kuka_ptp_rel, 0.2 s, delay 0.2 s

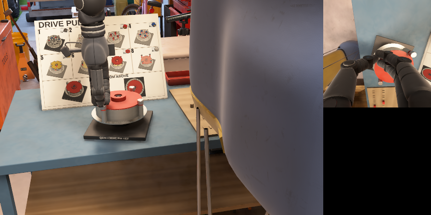R joints 120 -23 -133 103 -33 17 -136, 545 286 119, 0 -1 -100, 98 -19 1, 0, tips 0 -7 174, 15 4 175, -15 10 178. Torso joints 851. Camera -428 410 534, 87 -26 -42, -30 -95 -2

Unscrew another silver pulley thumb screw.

PTP_REL {A1 -0.16, A2 0.18, A3 0.12, A4 -0.06, A5 -0.13, A6 0.22, A7 -1.55}
